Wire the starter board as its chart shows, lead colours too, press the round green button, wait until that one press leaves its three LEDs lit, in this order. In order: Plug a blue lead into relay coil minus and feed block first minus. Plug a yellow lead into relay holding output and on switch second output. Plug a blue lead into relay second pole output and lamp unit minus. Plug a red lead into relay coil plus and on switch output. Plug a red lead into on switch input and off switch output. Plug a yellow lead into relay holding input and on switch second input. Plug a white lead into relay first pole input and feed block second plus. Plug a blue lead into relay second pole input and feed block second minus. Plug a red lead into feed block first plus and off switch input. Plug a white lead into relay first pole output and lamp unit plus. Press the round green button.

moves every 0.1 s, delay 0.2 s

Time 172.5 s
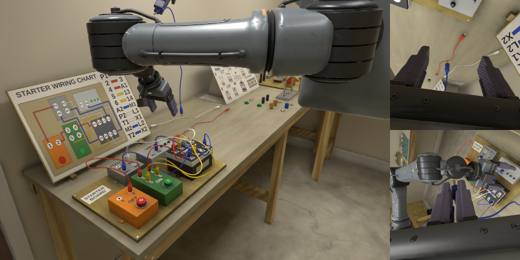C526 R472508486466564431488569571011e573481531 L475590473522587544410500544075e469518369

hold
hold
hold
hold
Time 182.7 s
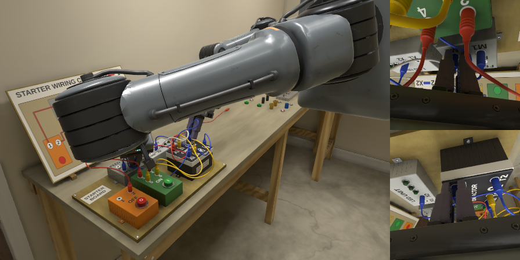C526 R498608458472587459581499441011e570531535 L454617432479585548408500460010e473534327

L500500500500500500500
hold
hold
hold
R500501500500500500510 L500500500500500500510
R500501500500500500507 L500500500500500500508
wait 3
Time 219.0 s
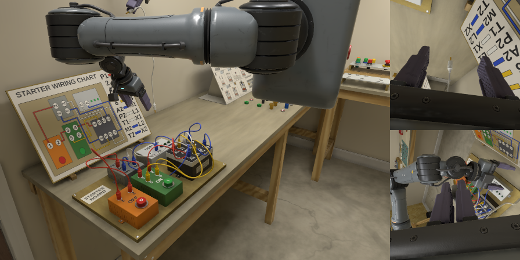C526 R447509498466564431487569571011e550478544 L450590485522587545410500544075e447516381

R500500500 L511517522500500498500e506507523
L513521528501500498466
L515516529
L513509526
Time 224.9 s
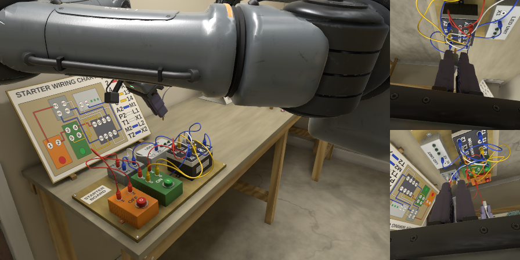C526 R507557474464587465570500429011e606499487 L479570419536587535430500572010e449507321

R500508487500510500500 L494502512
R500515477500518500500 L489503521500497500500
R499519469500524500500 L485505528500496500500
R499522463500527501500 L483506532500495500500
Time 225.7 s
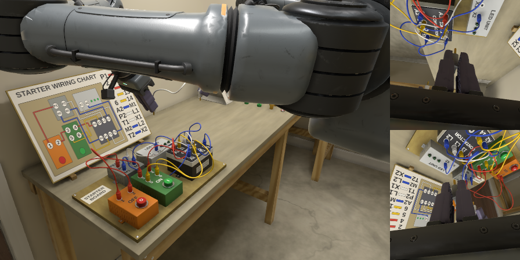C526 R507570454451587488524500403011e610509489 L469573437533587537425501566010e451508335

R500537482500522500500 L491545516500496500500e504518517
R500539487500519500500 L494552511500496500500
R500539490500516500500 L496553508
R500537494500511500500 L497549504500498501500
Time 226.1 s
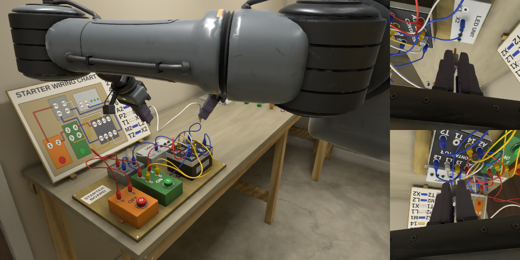C526 R507585444450587506487500401011e599515487 L464589447531587539421501561010e453514345

R500532497500507500500 L498539502
R500523499 L499526501
R501515500 L500516500
R500507501
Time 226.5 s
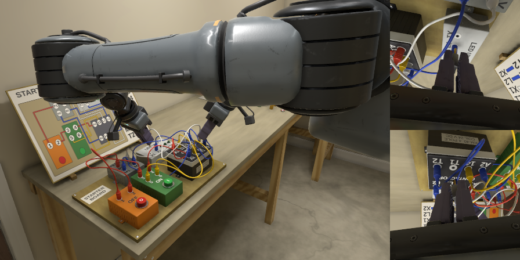C526 R507601441452587514472500404011e592526483 L463609448530587540419500559010e456525350

L500502500
hold
hold
hold
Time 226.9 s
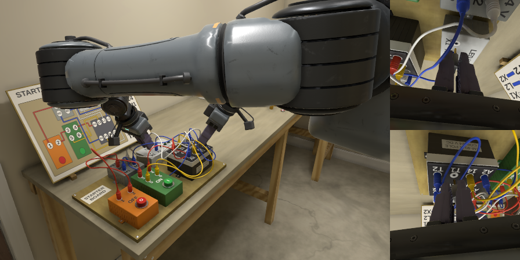C526 R507603441452587514472500404011e592527483 L463611448529587540419500559010e456526351

R499504501 L500503500
R497508501e498501499 L500506500
R498509500 L500507500
R499507500 L500505500
R500506500 L500505500
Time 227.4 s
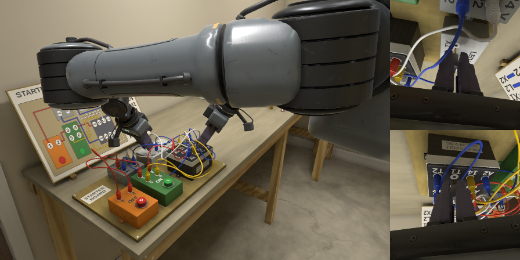C526 R506605441452587514472500404011e592528483 L463613448529587540419500559010e456527351

R501505500 L500504499
R501506500
hold
hold
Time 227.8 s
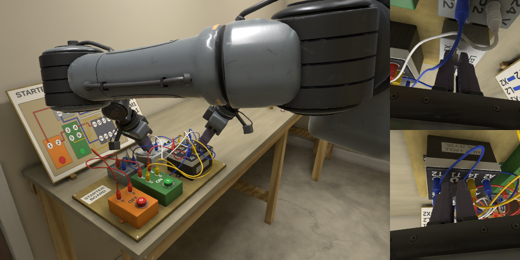C526 R506606441451586514472500404011e592528483 L463614448529587540419500559010e456528351

L500502499
R501502500500500499500
hold
hold
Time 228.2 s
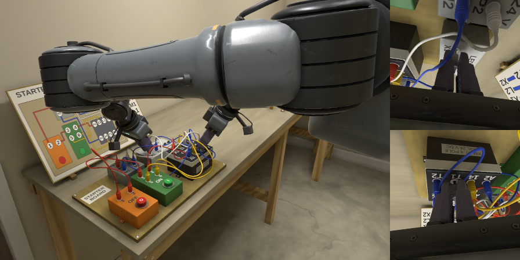C526 R506606441452586514472500404011e592529483 L463614448530587540419500559010e456528351

hold
R501505500 L501505498499500500500
R502508500500500498500 L501508498
R503510500499500498500 L502512496498500500500
R504512500499500497500 L502514495497500501500
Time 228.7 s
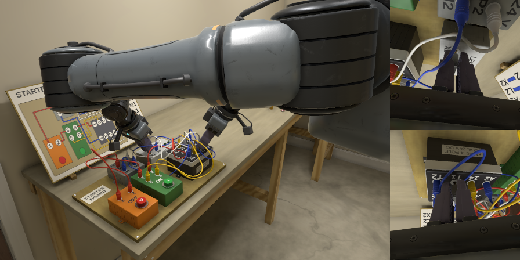C526 R506607441452587514472500404011e592529483 L463615448530587540419500559010e457529351

R505514500 L503515493
R506514499 L503514493497500501500
R505511499 L503513493496500500500
L503512494
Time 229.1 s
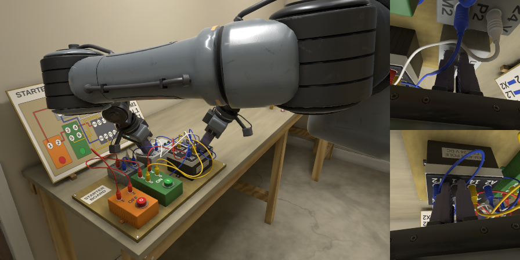C526 R507608441452587513473500404011e593530483 L463617448529587540419500559010e457530351

R503507500500500498500 L502507497499500501500
R500503500500500500500 L501502500501500500500
R500502501 L501501501
hold
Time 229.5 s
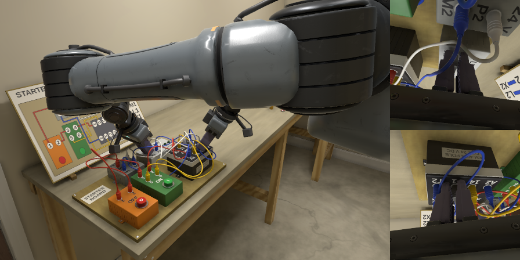C526 R507608441452586514473500404011e593530483 L463617448530586541419500559010e457530351

hold
hold
R500500500500500500500
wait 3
R500500500500500500510 L501501501500500500510
R500500500500500500507 L501501501500500500508
hold
hold
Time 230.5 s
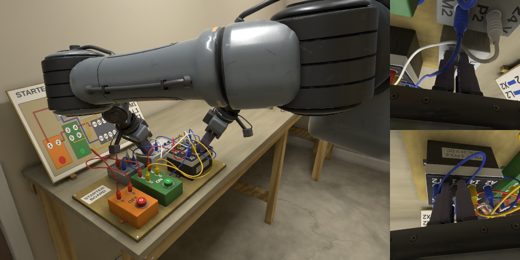C526 R507608441452587514473500404011e593530483 L463617448530587540419500559010e457530351

hold
R500500502
L499499500
R500501501 L499498500
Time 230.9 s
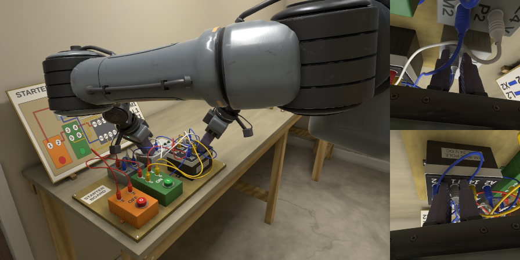C526 R507608441452587514473500404017e593530483 L463617449530587540419500559018e457530352

R501499501 L499496499
R504493500500501500500 L497491497
R508484499 L495484494
R510474499 L494475492
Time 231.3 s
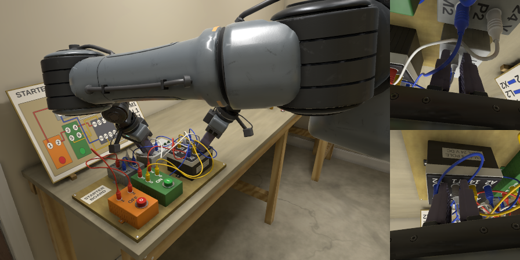C526 R507607441452587514472500404017e593530483 L462615448530587540419500559018e456529350

R511468501500499500540 L494466491499501501500
R508463504500497500540e508475505 L495456494498501502500
R505465509500494499540 L497450497498502502500
R503474513500489499540 L499445499498502502500
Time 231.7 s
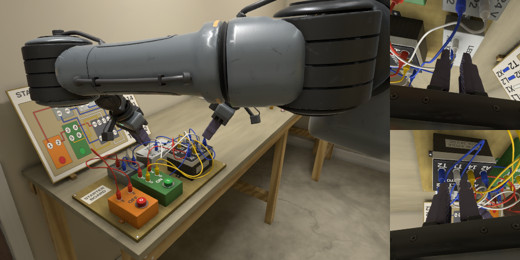C526 R512593442451586513474500403018e596522485 L460600444529588539420500560018e453521346

R503484515500484500540 L502446497497502502482e500468501
R503490517500480500540 L506453491496503502500e501468499
R503495518500478500540 L513465483495504503500
R503497517500477500500 L521481471495504504500
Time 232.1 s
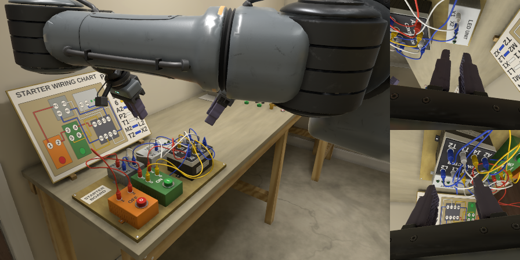C526 R513585447450587504492500400062e604518488 L460579443527590536422499562018e453511345

R505497517500477500500 L528494461495505504500
R505497517500478500500 L531503454494505505500e495492474
R504497517500479500500 L533508455494505505500e497488477
R503497515500481500500 L530515459495504504500e497497480
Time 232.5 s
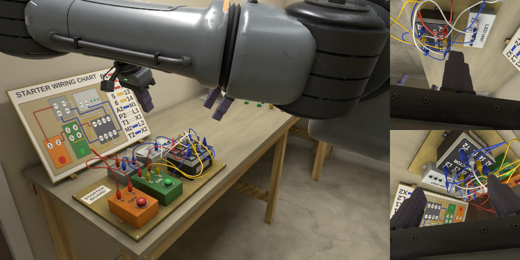C526 R515583456453587485531500405094e618517490 L472572426522594526427499568000e451503335

R503498512500486500500 L525525465495504503500e497506487
R502499507500491500500 L518537475
R501500504500496500500 L512547485
L508552490499501500500
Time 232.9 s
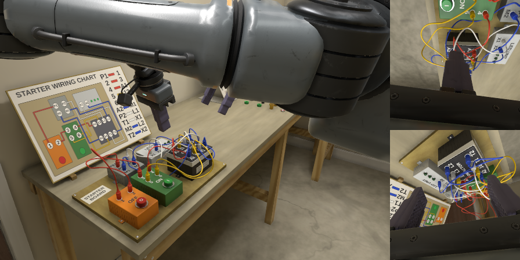C526 R516582461457587475550500413094e619516490 L483580412518597519430499572000e450502329

R500500500500500500500 L505551494
R500500500 L502544496
L501533497
L500521499
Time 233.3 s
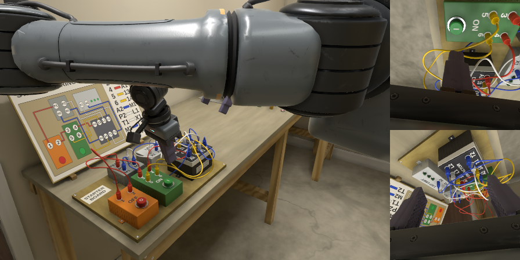C526 R516582462457587474552500415094e619515490 L486605408519597517431500572000e450516329

L500511500
hold
hold
hold
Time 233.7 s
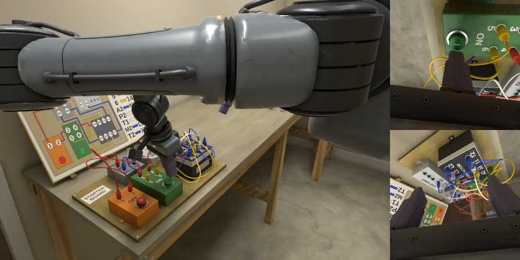C526 R516582462457587474552500415094e619516490 L486611408519597517431500572000e450520330

L499506500501499500500
L498511499
L499510499
L500507500
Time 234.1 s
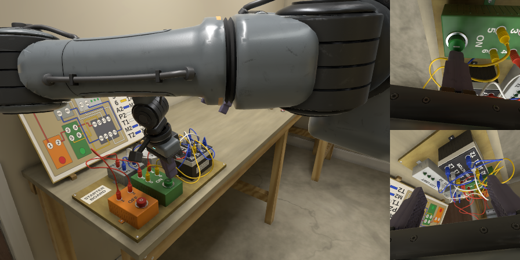C526 R516582462457587474552500415094e619516490 L486613407518597518430500572000e450520329

L500507500
L500507500
hold
hold
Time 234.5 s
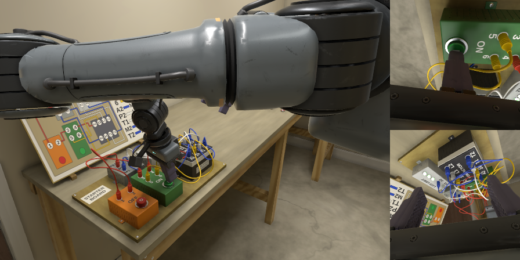C526 R516582462457587474552500415094e619515490 L485615407518597518430500572000e450522329

hold
L500501500
L500495500
L500482500
L500469500500500500540
L500454500500500500540
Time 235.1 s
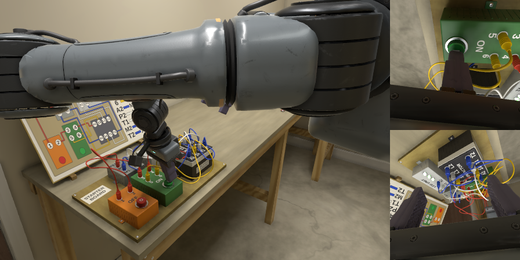C526 R516582462457587474552500415094e619516490 L485613407518597518430500572000e450520329

L500444500500500500540e498471493
L500439500500500500540e500467494
L500440500500500500540e502465495
L501451500499500499540e503466497
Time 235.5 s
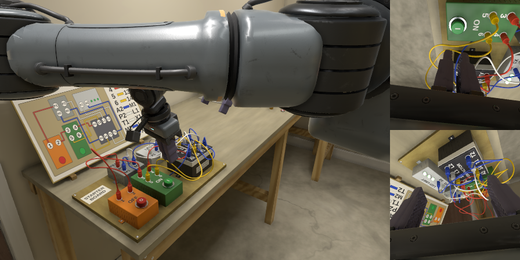C526 R516582462457587474552500415094e619516490 L485592407518597519430499571026e449509326

L500466500499500499527e503476498
L500483500
hold
hold
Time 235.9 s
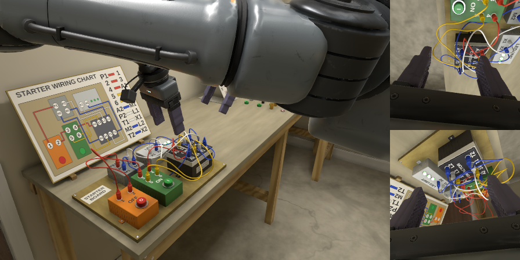C526 R516582462457587474552500415094e619515490 L485573407519597518430500571075e450499325

hold
hold
hold
hold
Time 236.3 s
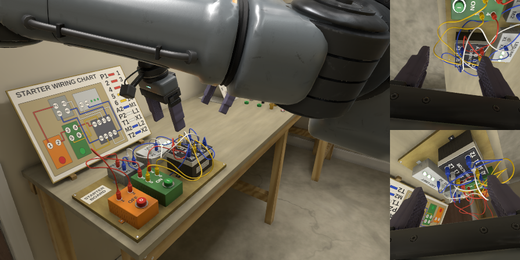C526 R516582462457587474552500415094e619516490 L485572407519597518430500571075e451498325

hold
hold
hold
hold
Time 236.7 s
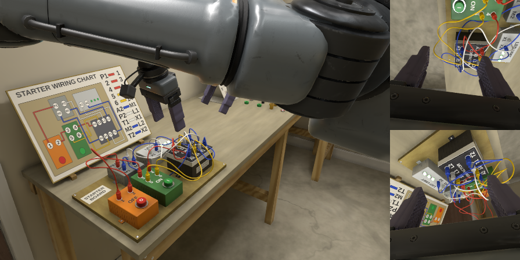C526 R516582462457587474552500415094e619516490 L485572407519597518430500571075e451498325

hold
hold
hold
hold
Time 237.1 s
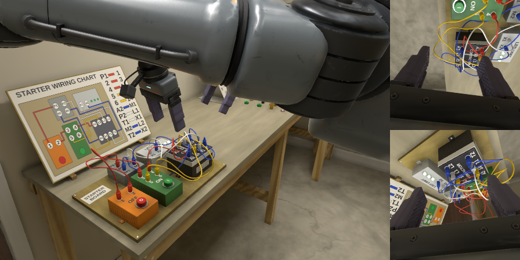C526 R516582462457587474552500415094e619516490 L485572407519597518430500571075e451498325

hold
hold
hold
hold
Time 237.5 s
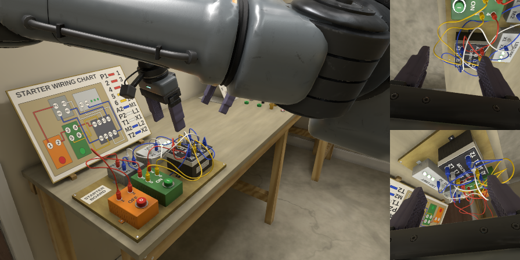C526 R516582462457587474552500415094e619516490 L485572407519597518430500571075e451498325

hold
hold
hold
hold
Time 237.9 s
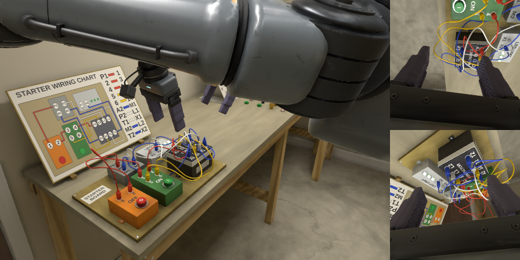C526 R516582462457587474552500415094e619516490 L485572407519597518430500571075e451498325

hold
hold
hold
hold
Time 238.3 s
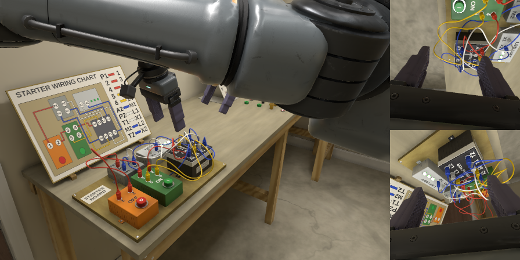C526 R516582462457587474552500415094e619516490 L485572407519597518430500571075e451498325

done
